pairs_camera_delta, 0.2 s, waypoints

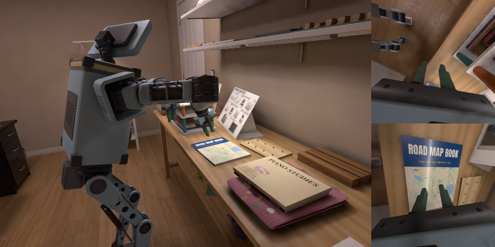R 132 47 1156, 35 81 48, 70 -56 44, 30. L -88 -25 1364, 7 95 32, 77 -25 58, 30. Base. Camera 535, -7 -95 -31

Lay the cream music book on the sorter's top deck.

R: position x=+0 y=+0 z=-1 | L: position x=+0 y=+0 z=-1 | base forward=+9 left=-30 turn_left=-1.6
